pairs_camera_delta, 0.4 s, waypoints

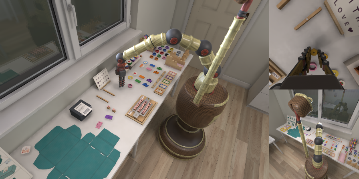R -122 -51 1471, -7 69 72, -43 -67 61, 23. Base. Camera 1085, 7 -69 -72

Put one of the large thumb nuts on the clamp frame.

position x=+72 y=+12 z=-46 rotation rx=+2.7 ry=-26.9 rz=-28.3 grip=-7 | base forward=+0 left=+0 turn_left=+0.0
